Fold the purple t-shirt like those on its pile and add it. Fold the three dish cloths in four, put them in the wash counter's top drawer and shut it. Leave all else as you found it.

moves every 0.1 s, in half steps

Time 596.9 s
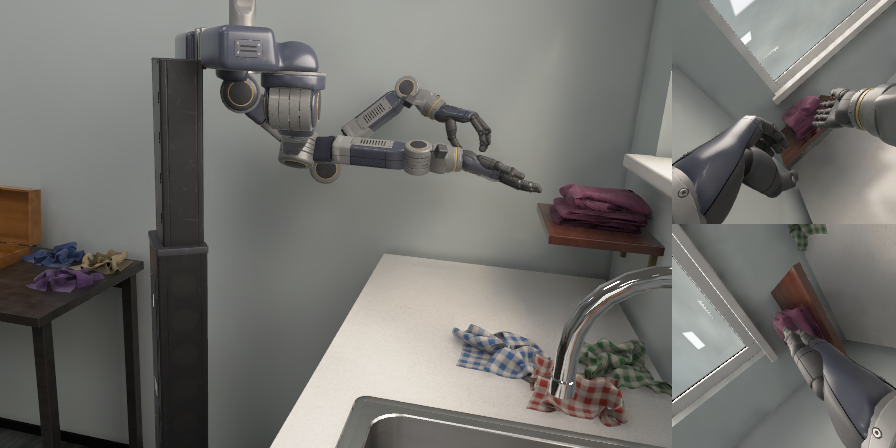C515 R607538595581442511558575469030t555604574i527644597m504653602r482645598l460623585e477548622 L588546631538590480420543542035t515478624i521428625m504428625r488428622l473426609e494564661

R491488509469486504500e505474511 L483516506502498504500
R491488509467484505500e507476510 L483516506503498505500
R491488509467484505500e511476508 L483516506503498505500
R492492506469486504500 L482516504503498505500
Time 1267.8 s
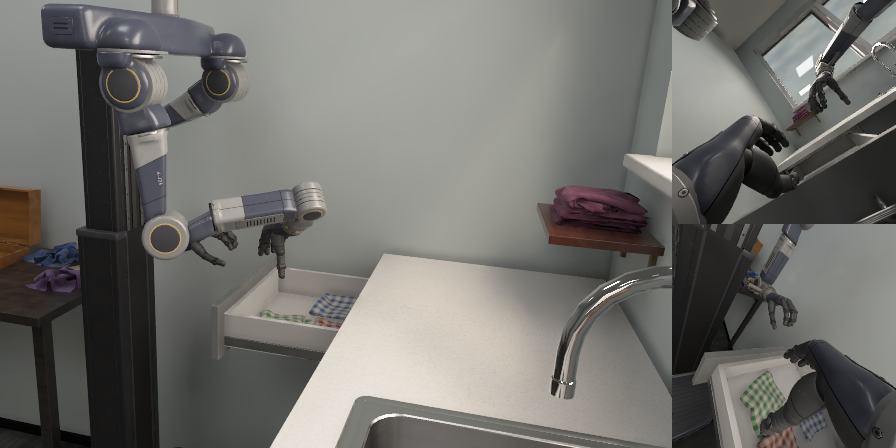C515 R466613589491598518453480586096t515490624i521603625m504604625r487604622l472602603e415586541 L429626639585547475455588513041t515481624i521425625m504425625r487424622l473423609e367552660

R490466461505534502500
R489466459507534501500
R490468456507534501500
R490470456507534501500
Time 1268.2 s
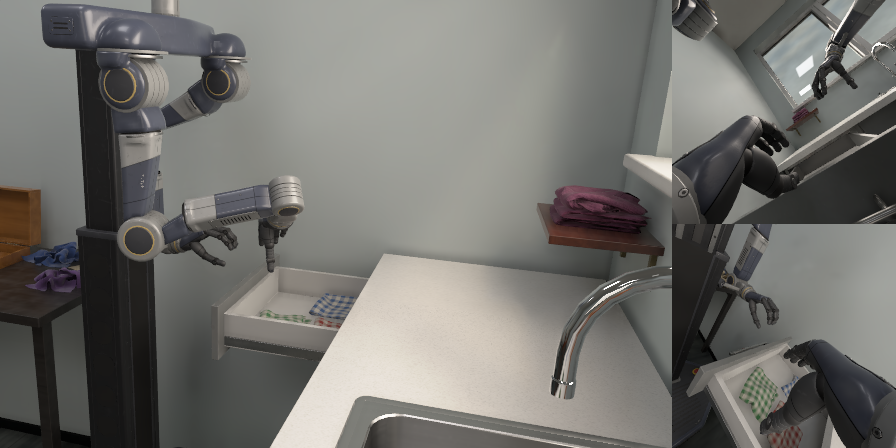C515 R464605580496597525478474594096t515490624i521603625m504604625r487604622l472602603e405587543 L429626639585547475455588513041t515481624i521425625m504425625r487424622l473423609e367552660

R490470456507534501500
R491470453507534501500
R490472452507534501500
R490474452507534501500
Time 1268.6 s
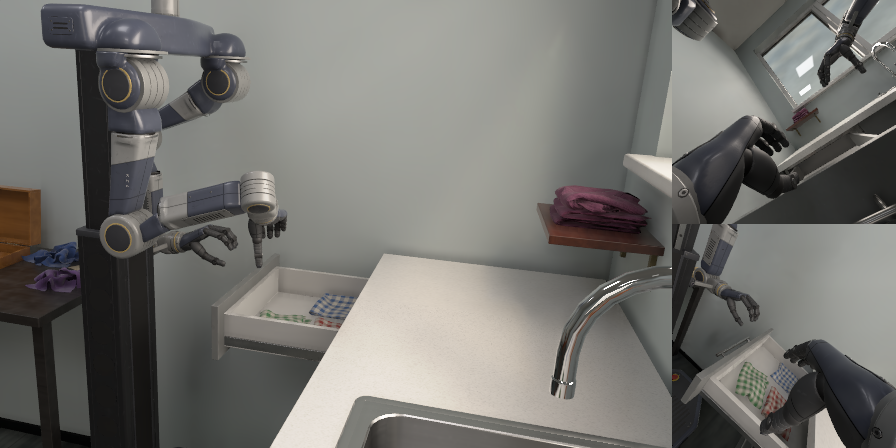C515 R462599570503595531503469595096t515490624i521603625m504604625r487604622l472602603e396586546 L429626639585547475455588513041t515481624i521425625m504425625r487424622l473423609e367552660

R491476453505536502500
R491478453507534501500
R491480453506534499500
R491480453506534499500
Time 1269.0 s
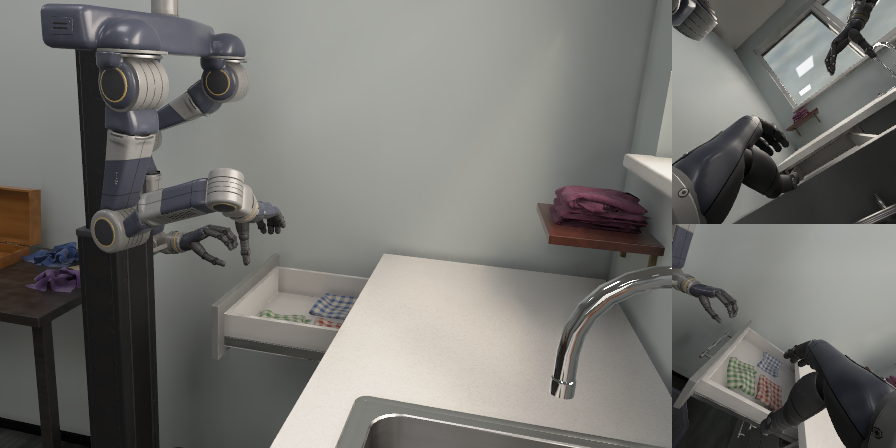C515 R460593560512593534528464589096t515490624i521603625m504604625r487604622l472602603e390585551 L429626639585547475455588513041t515481624i521425625m504425625r487424622l473423609e367552660

R491482455506534499500
R491484455504534498500
R490484456504536498500
R489484459503536496500
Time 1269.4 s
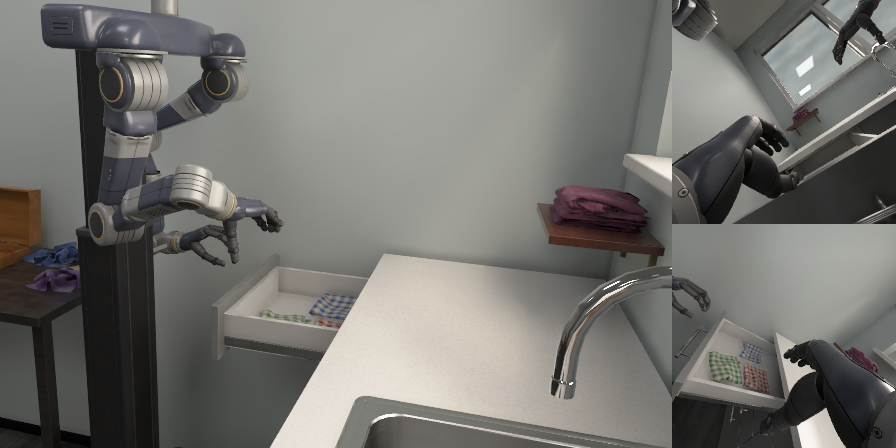C515 R458589550522592533550460577096t515490624i521603625m504604625r487604622l472602603e386584556 L429626639585547475455588513041t515481624i521425625m504425625r487424622l473423609e367552660

R491484458503534496500
R491486458503534496500
R491486458503534496500
R491488458503534496500
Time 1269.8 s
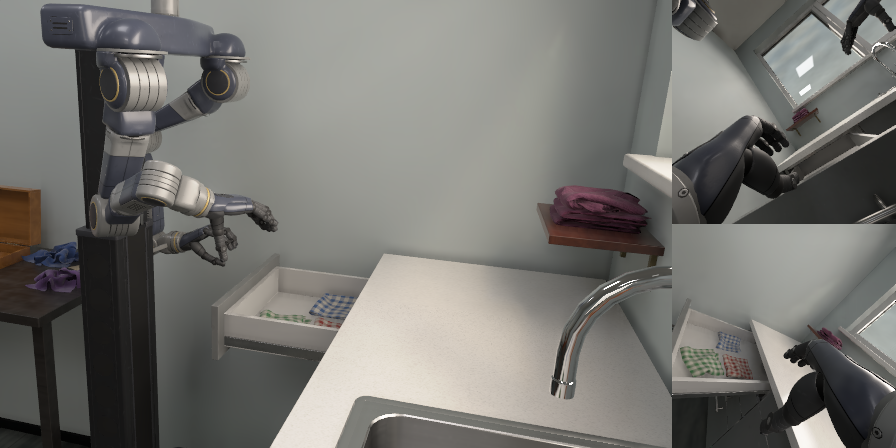C515 R457586541533590528567457560096t515490624i521603625m504604625r487604622l472602603e383582562 L429626639585547475455588513041t515481624i521425625m504425625r487424622l473423609e367552660

R491488458503536496500
R491488458503536496500
R491490458503534496500
R490492462503532496500
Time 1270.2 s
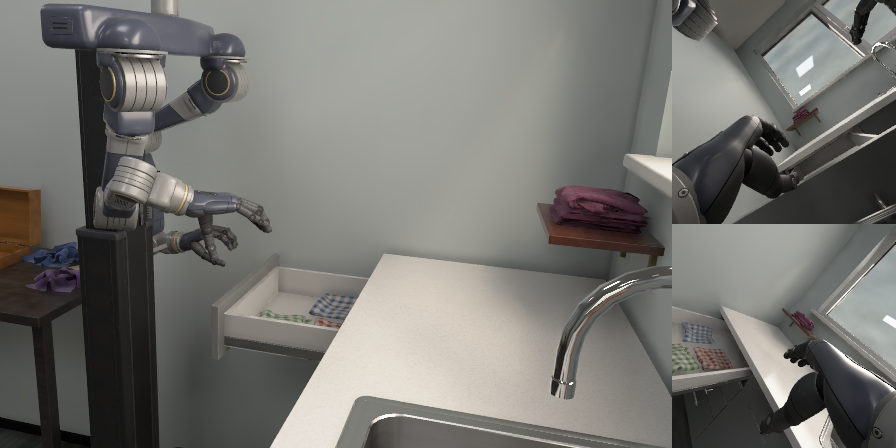C515 R455583531542588520579453539096t515490624i521603625m504604625r487604622l472602603e382580569 L429626639585547475455588513041t515481624i521425625m504425625r487424622l473423609e367552660

R492494466503528496500
R495494471503524496500
R497496475501522497500
R497498479502518499500
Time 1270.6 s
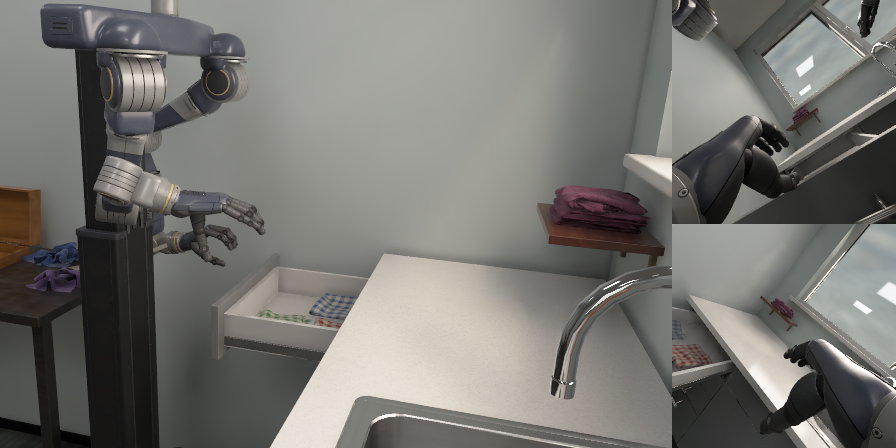C515 R454582524548587513584451522096t515490624i521603625m504604625r487604622l472602603e382577573 L429626639585547475455588513041t515481624i521425625m504425625r487424622l473423609e367552660

R497498484502512499500
R497500490500508500500
R499500494500506500500
hold
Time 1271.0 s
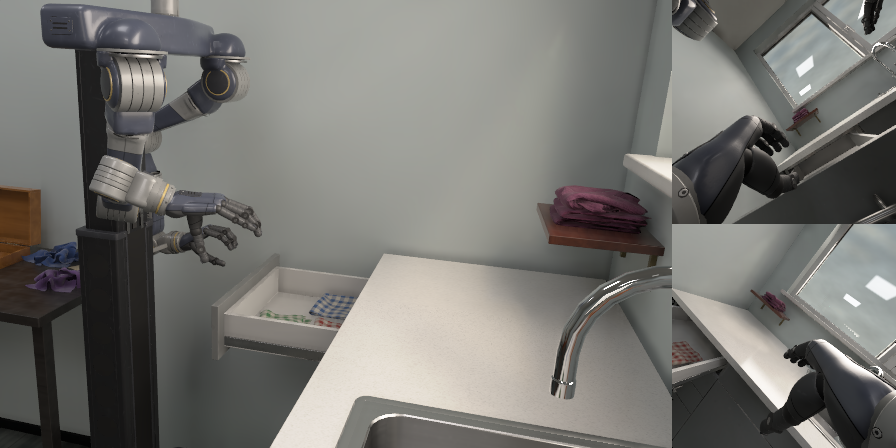C515 R453582521549587510585450516096t515490624i521603625m504604625r487604622l472602603e382577575 L429626639585547475455588513041t515481624i521425625m504425625r487424622l473423609e367552660

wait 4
R503500501
hold
R503500501
hold
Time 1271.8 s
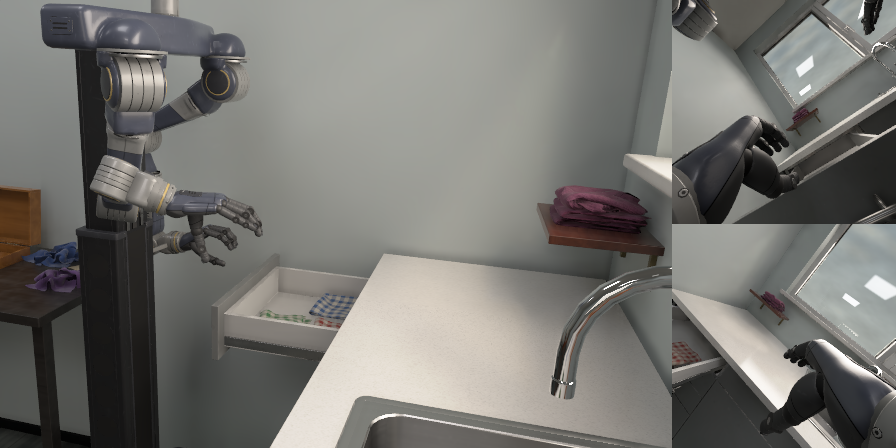C515 R453582521549587510585450516096t515490624i521603625m504604625r487604622l472602603e382577575 L429626639585547475455588513041t515481624i521425625m504425625r487424622l473423609e367552660

hold
hold
R500510500e498508501 L500508500e501508502
R500526500e498524501 L500524500e501524502
R502540499e498536501 L502540499e503540501
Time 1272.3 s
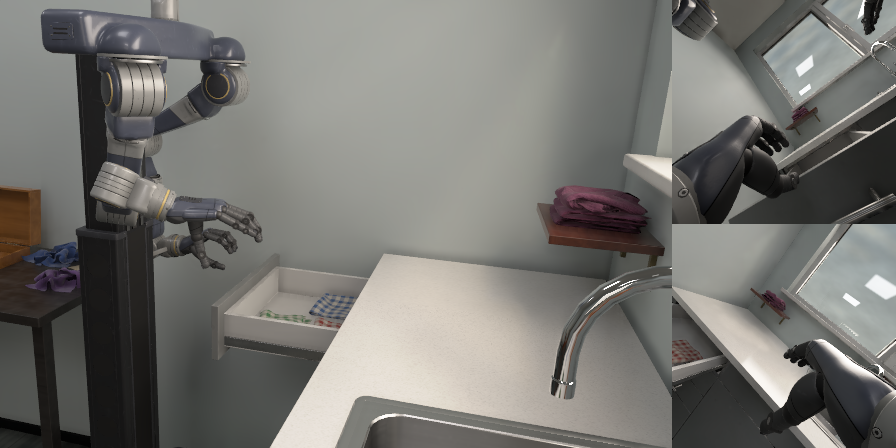C515 R453586521549587510585450516096t515490624i521603625m504604625r487604622l472602603e381579575 L429630639585547475455588513041t515481624i521425625m504425625r487424622l473423609e367555660

R502546499e496538502 L502548499e504548500
R500548500e497538504 L500548500e505548497
R500542500e499540503 L500542500e500540500
R500526500e503542496 L500526500e492528502
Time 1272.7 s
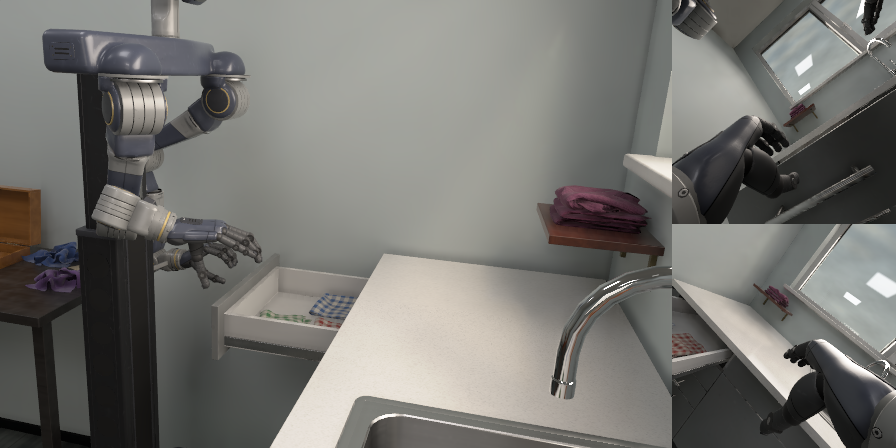C515 R453596521549587510585450515096t515490624i521603625m504604625r487604622l472602603e381587576 L429640639585547475455588513041t515481624i521425625m504425625r487424622l473423609e368565660

Re505526496 L500510500
R502500499
hold
hold
R500502500
